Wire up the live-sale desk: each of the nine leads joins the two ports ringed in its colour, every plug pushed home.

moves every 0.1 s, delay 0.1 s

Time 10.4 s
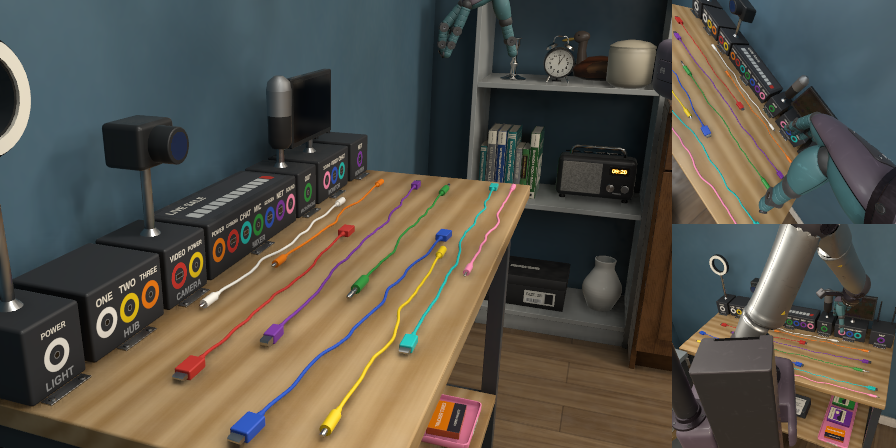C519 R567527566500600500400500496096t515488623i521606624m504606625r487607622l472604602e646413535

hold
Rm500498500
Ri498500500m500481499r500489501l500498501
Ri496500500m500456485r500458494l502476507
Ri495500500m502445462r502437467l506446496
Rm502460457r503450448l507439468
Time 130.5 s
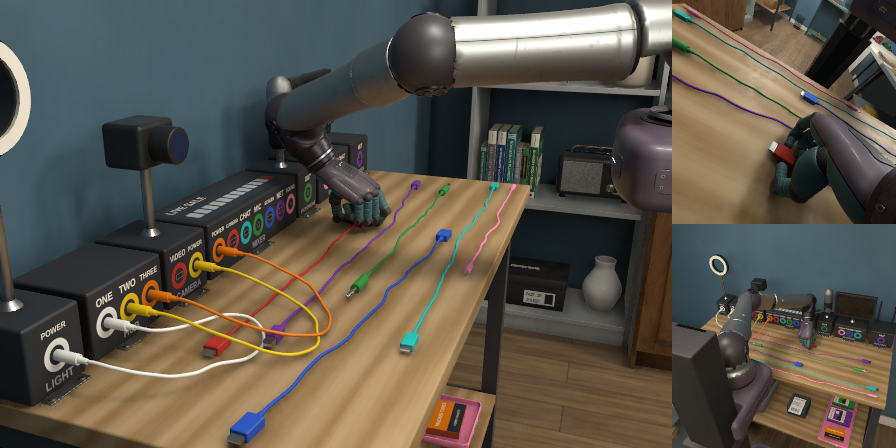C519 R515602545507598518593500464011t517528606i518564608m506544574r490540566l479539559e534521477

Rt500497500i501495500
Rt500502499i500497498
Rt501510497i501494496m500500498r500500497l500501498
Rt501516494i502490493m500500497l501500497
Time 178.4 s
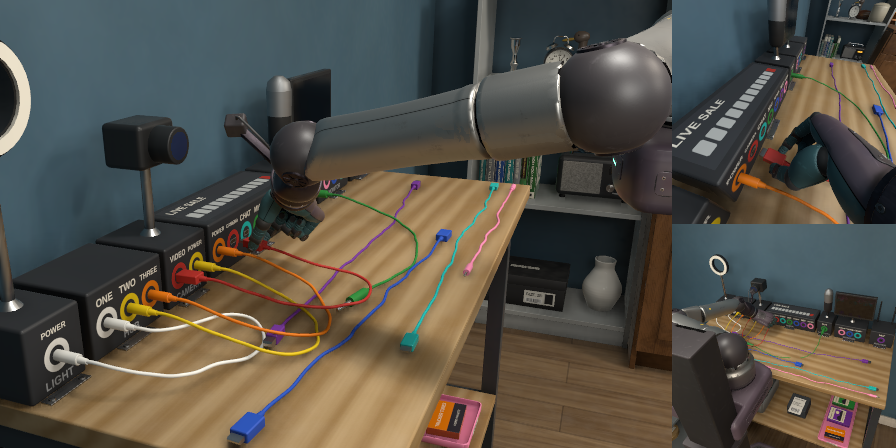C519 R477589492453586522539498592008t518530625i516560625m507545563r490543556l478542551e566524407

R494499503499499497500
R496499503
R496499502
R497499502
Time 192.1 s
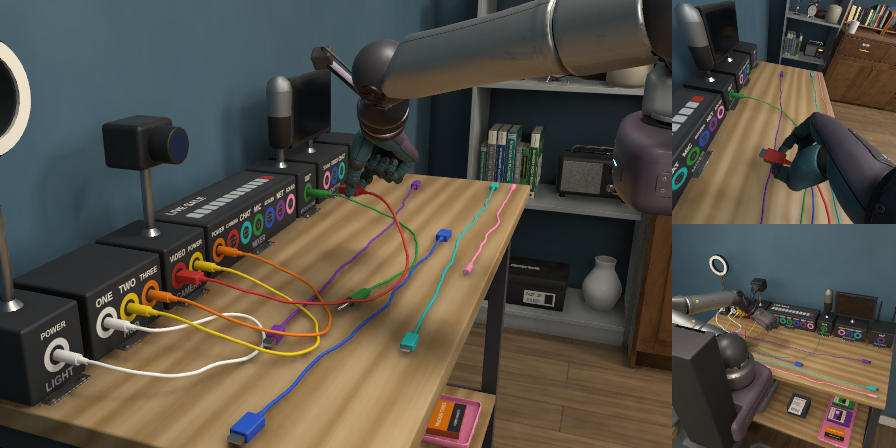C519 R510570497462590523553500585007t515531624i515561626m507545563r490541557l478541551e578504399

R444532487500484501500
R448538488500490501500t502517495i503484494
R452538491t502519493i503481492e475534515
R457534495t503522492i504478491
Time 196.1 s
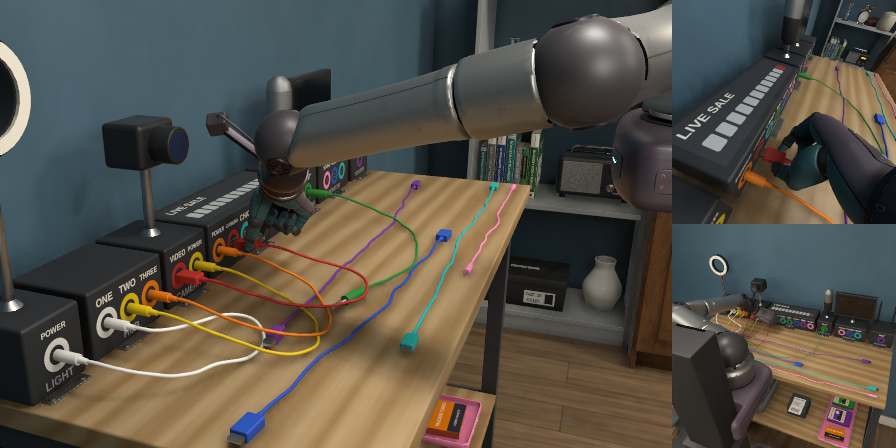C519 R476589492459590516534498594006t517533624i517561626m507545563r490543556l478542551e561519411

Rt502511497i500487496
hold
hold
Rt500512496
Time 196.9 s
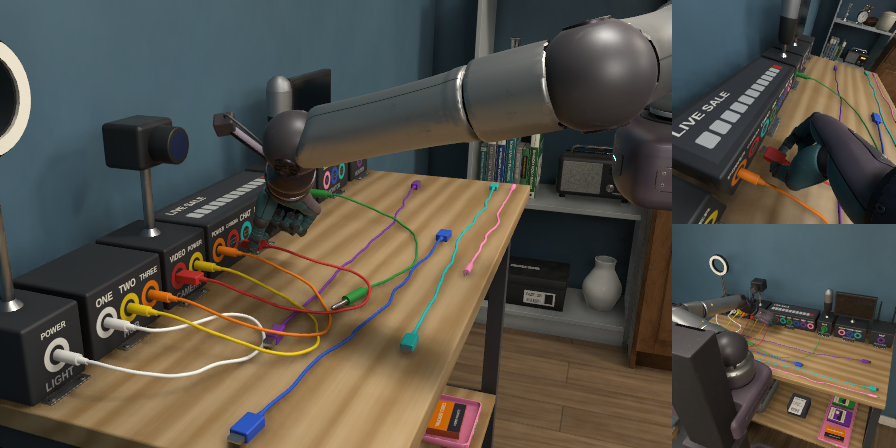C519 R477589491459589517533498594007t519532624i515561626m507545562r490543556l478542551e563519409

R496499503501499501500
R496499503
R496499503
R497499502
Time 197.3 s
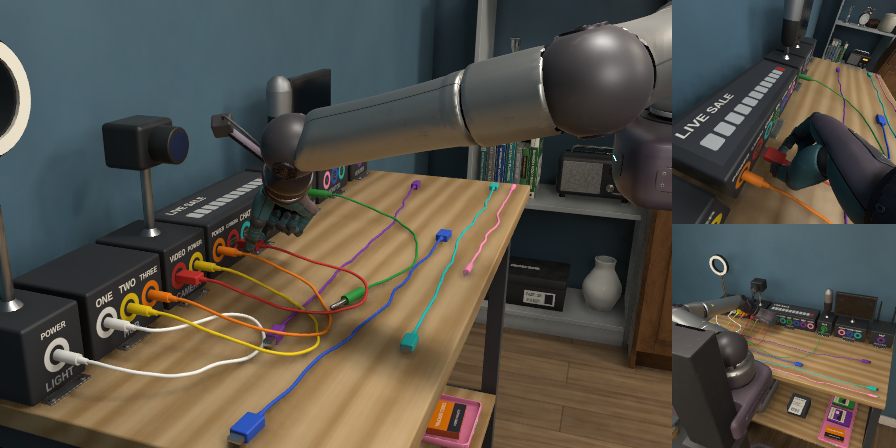C519 R475589492457589518533497594007t518532624i515561626m507545563r490543556l478542551e562520410

R497499502
R497499502
R497500502t499512496
R496500502
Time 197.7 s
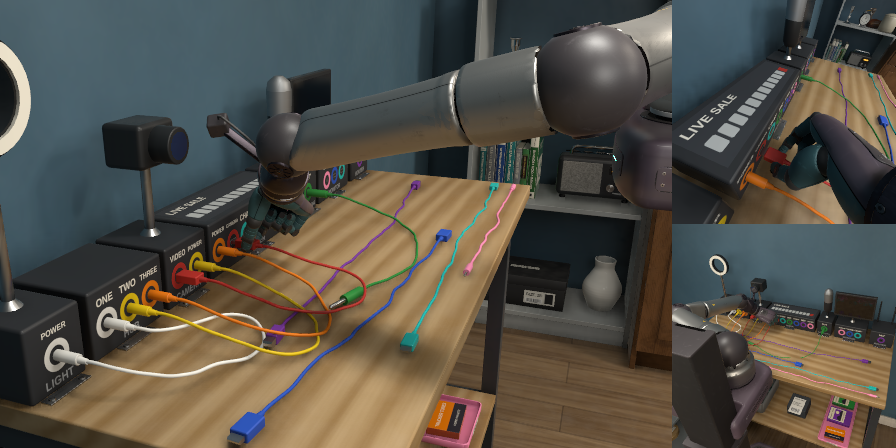C519 R474589493458589518533497594007t517532624i515561626m507545563r490543556l478542551e561521411

R496500502t500514496i503485495
R497499502t501517495i503482494
Rt503519494i504479492
Rt503521492i504477490
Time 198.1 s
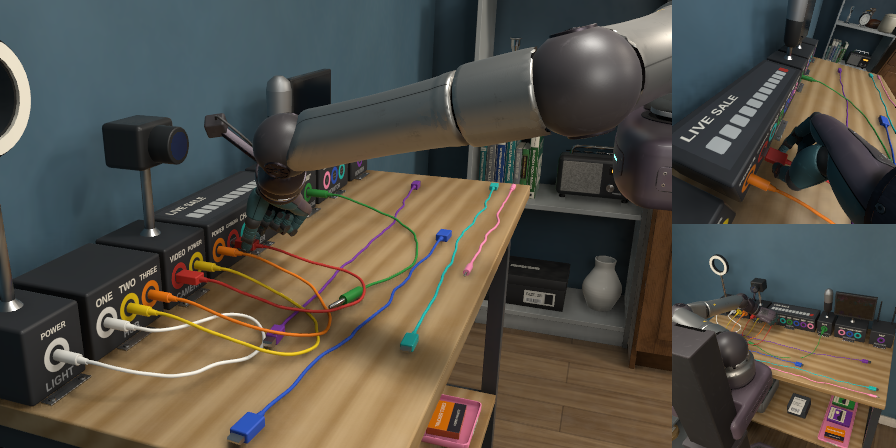C519 R473589493458589518533497594006t514532624i515562626m507545563r490543556l478542551e560521412

Rt504524491i505474489
Rt504526490i505473488
Rt505526489i506472487
R497499500501499500500t506532485i507467483
R495499499502499500500i507466483
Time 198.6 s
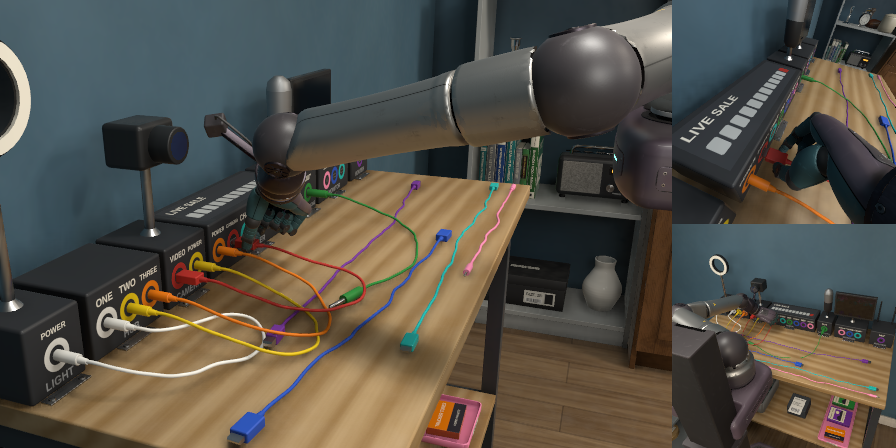C519 R473589493458589518533497594006t514533624i515561626m507545563r490543556l478542551e560521412

R493500499503500500500
R491500499503500500500
R490500500503499500500
R488499500502499500500
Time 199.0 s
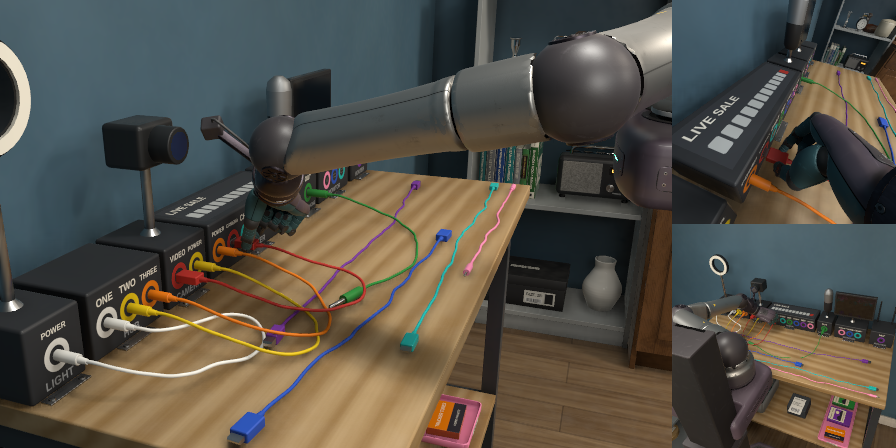C519 R473589493459589520533494594005t513534623i515562626m507545563r490543556l478542551e560523412

R488500499502499500500
R487500499t506530486i507464482
R487500499499498502500
R489500500494498503500
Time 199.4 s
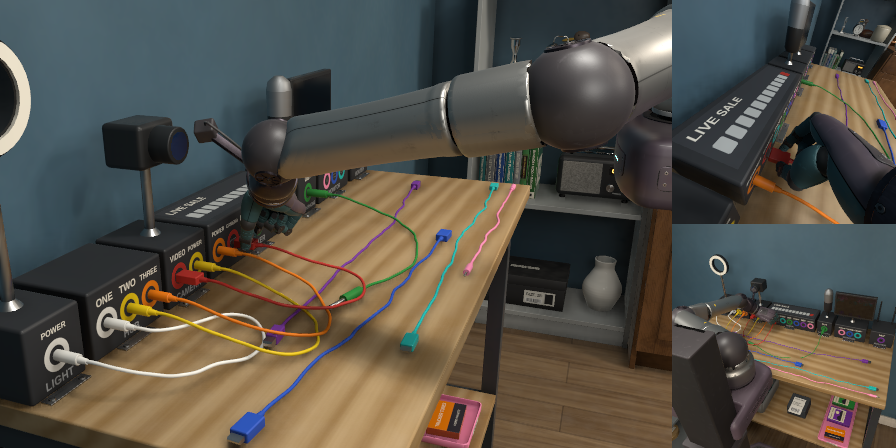C519 R472589494460589523534491594004t511536623i515564626m507545563r490543556l478542551e559525413

R493499500493498504500
R497499500496498503500
R498499499
hold
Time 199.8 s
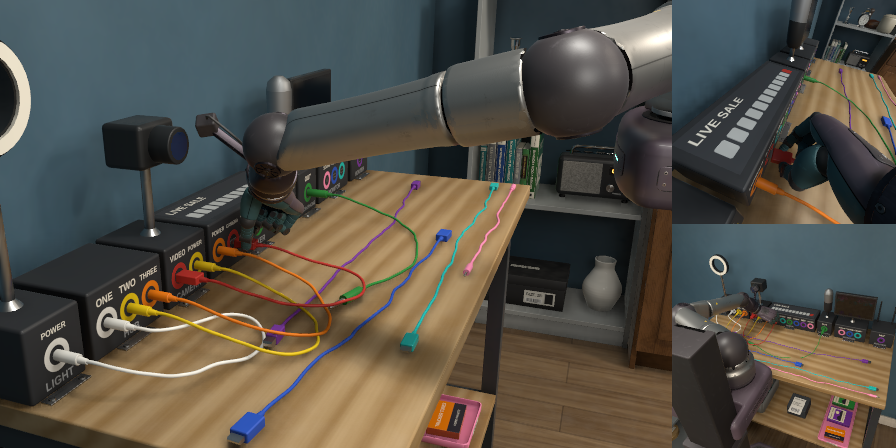C519 R471589494458589518534497594003t507537622i515564626m507545563r490543556l478542551e558521414

hold
hold
R497499498500499500500t510527488i506465483
R499500499t505513496i503482494
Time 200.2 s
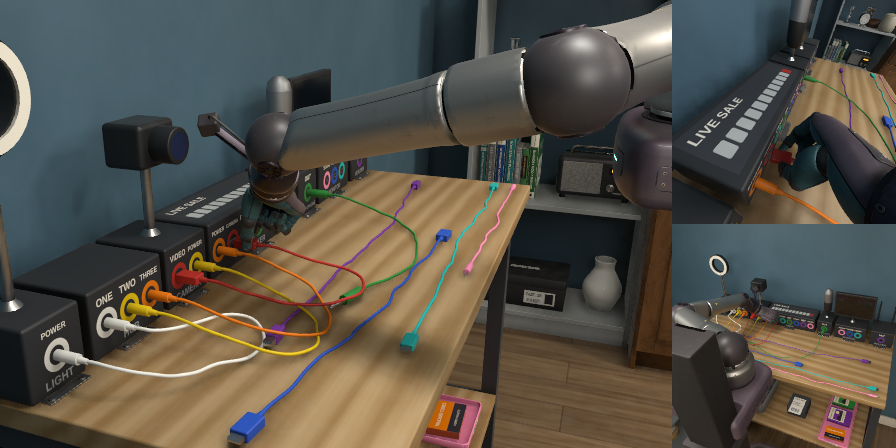C519 R471589494458589518533497594003t507537622i515564626m507545563r490543556l478542551e559521414

R502500500t500499500i499500500
Rt500498500i499502500
R503500500t500496500i499504500
R508501500499500500500t503493501i500504499m500499503r500498502l500499502
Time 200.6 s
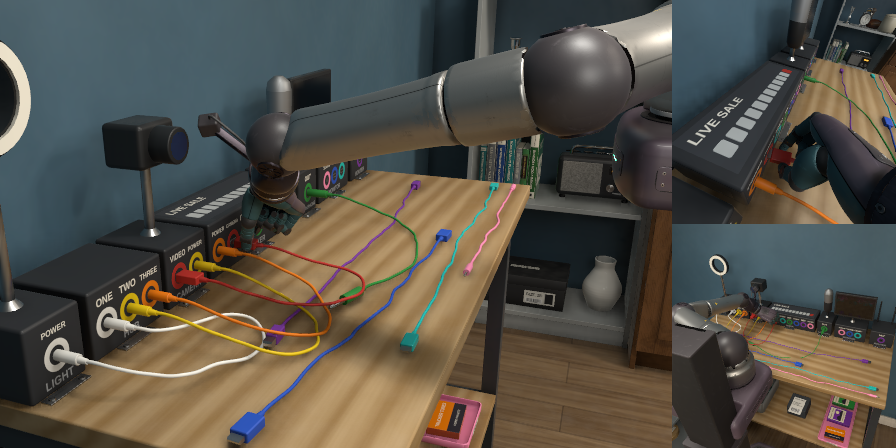C519 R471589494458589518533497594006t507535622i515567627m507545563r490543556l478542551e559521413

R513502500498501501500t505492502m500498504r500497504l500499503
R517503500497502501500t506494502i500500499m500498507r500498506l501498506
R517503500497503501500m499499507l500499504
R513502500t503499501i500498500m499501506r500500503l500500503
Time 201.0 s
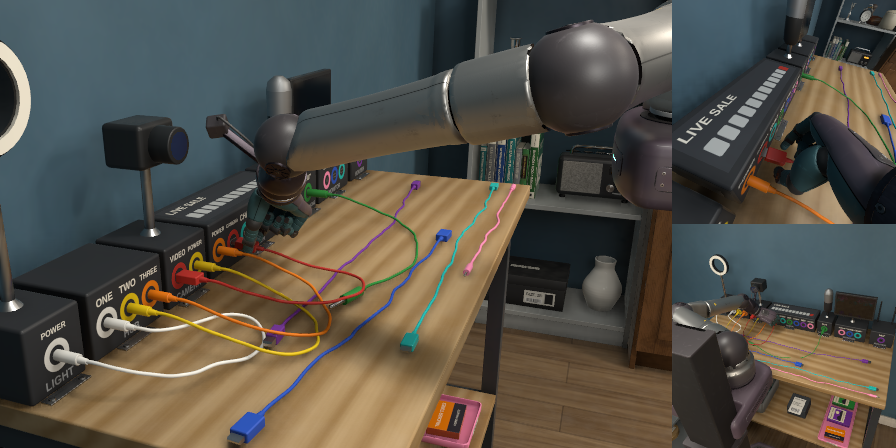C519 R474590494457589517534499594014t512527624i515570626m507543567r490540560l478540554e560520412

Rr500500502l500500502
R503500501m500501502r500500502
Rt501500500r500500502
Rm500500501r500500502l501500501
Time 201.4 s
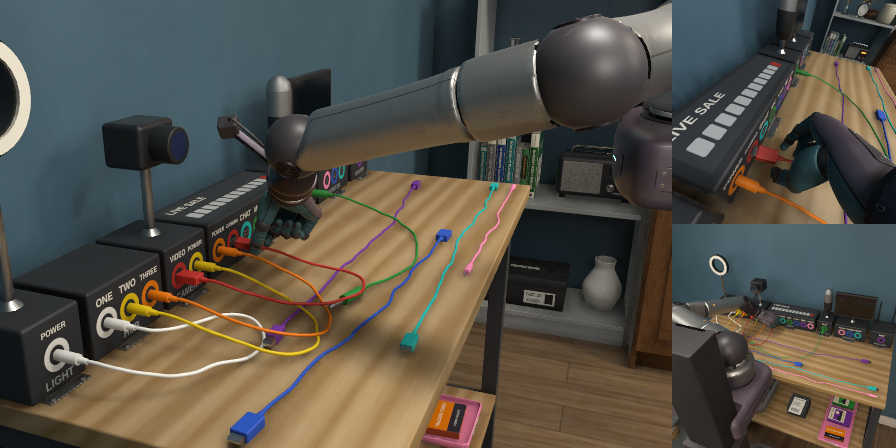C519 R477591494457589516536500593015t515526625i515568626m506543573r490540564l478540558e561519411

Rr500500502
Rt500506500i500494500l501499501
R502498499500500499500l500499501
R502497499t500506500i500494500
Rt500506500i501494500
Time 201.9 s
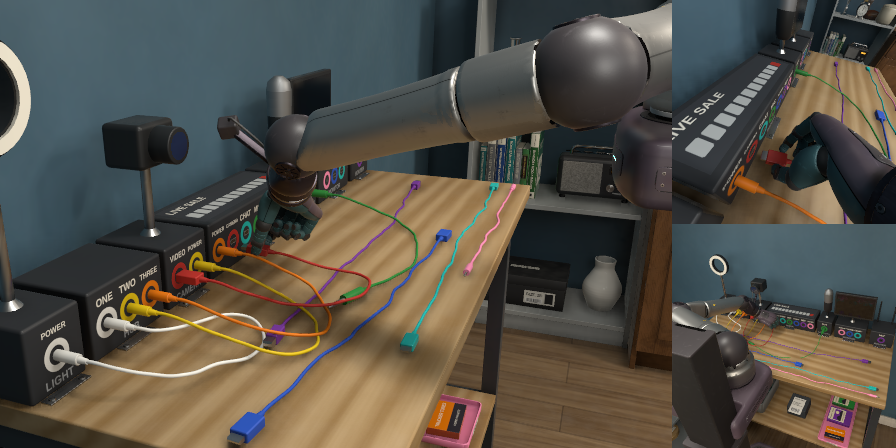C519 R477591494458589516536500593008t515530625i515564626m506543574r490540566l479539559e561519411

Rt500507498i501492498
Rt502517493i503482493m500500497r500500497l500501498
Rt503527488i505473487l501500497
Rt503530487i505472487m500500497r500500497l501501497
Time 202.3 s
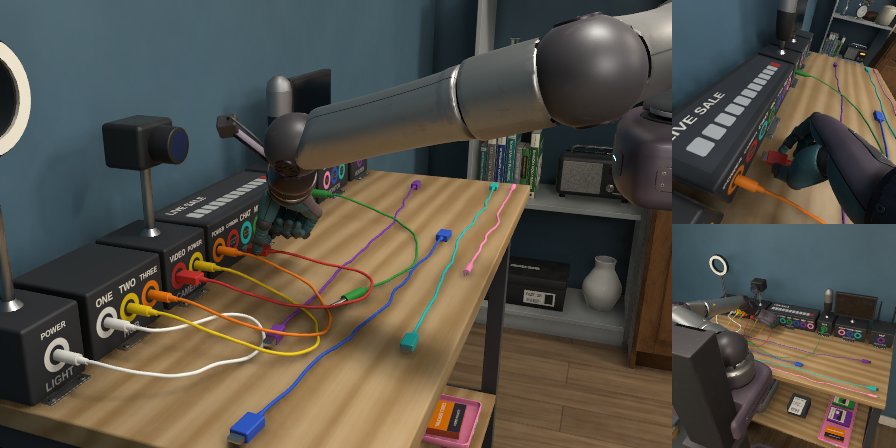C519 R477590494458589516536500593006t515532624i515561625m506544572r490540565l478539558e561519411

R500498500m500500497r500500497l501501498
R498497498m500500497r500500497l501500498
R497495496t504524489m500500497r500500497l500500498
R497496495m500500497r500500497l500500498
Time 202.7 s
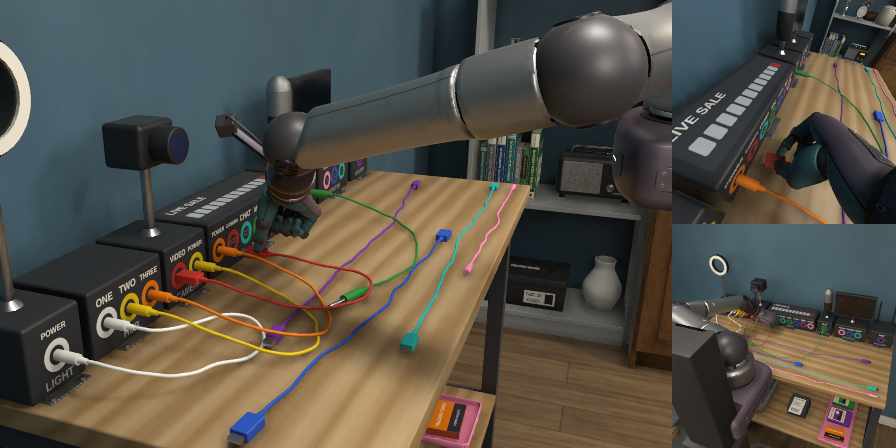C519 R477590493458589516536500593000t514537623i518555624m506544569r490540561l479540555e561518411

hold
R500499500m500500497r500501497l500501498
R499499502
R497499503501501500500e497508503
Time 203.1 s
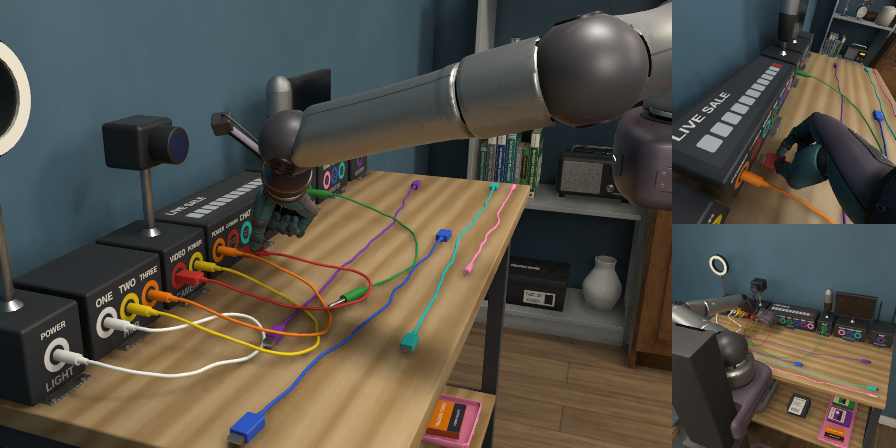C519 R476589492458589516536500593000t514538623i518556624m506544565r490541558l479541553e561518411

R495499502502501499500m500501498r500501499l500501498
R494499502503500499500
R492498501503500499500
R492498501503500499500r499501499
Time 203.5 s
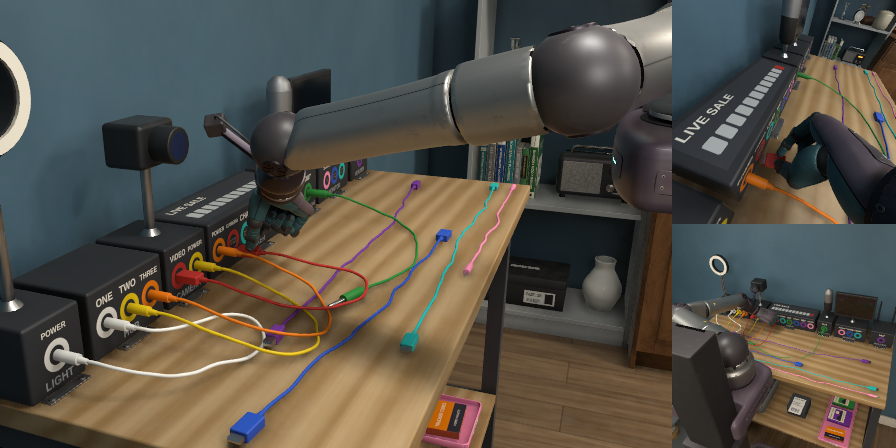C519 R474589493459589518536497593000t514538623i518556624m506545563r490542556l478542551e560521412

R492499500
R491499501502500500500
R492500501
hold
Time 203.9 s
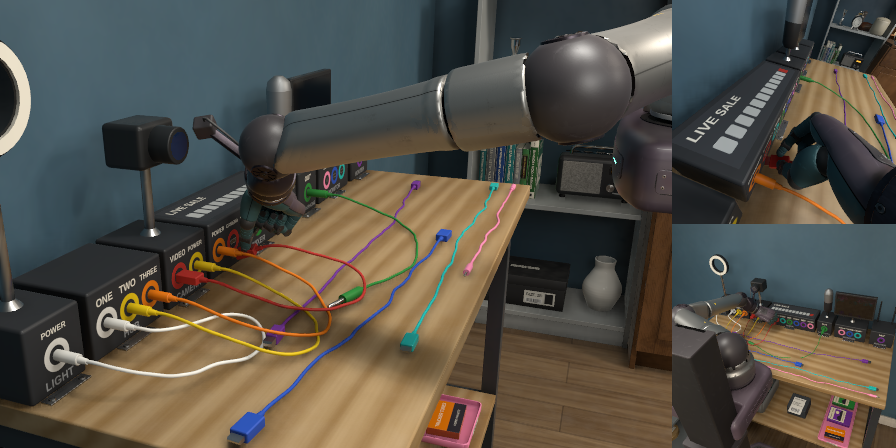C519 R471589493460589521536495593000t511540622i518553623m506545563r490542556l478542550e559523413

R499500501497500502500t506519492i502483492r500501500
R501498501491500504500
R501497501490500504500t504496504i498506504m500499511r500498510l501497509
Rt504497504i498505504
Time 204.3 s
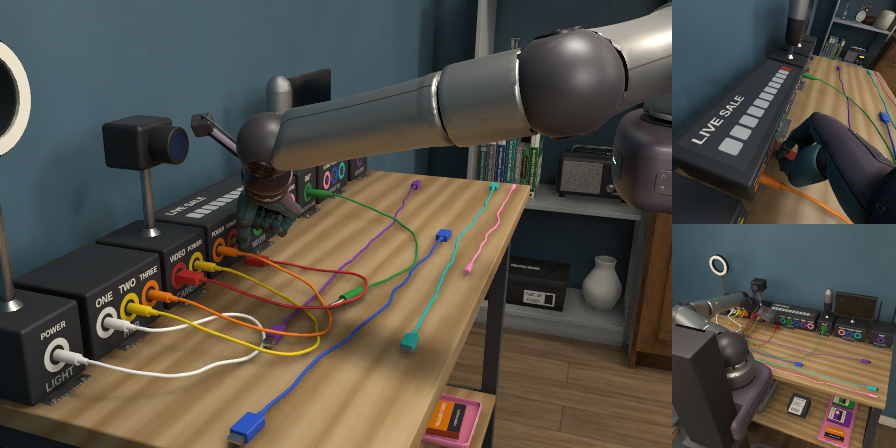C519 R470589493458589517536500593000t510544621i518549622m506545563r490543556l478542551e558522414

Rt504499503i499502503r500498508
Rt503502500i500497500
Rt502512496i502487495m500500499r500500499l500500499
Rt501508497i501492497m500500499r500500499l500500499
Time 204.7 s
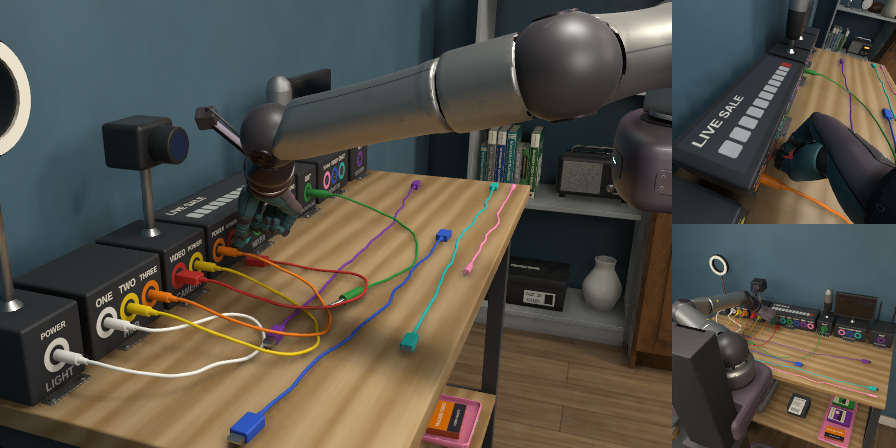C519 R470589493457589513536504593000t514541625i517552626m506544574r490540566l479539559e557518415

R502499500t501497499i500505499m500500501l500501500
Rt501487500i498518502r500500501l500500501
Rt501485500i499517500
Ri499512500
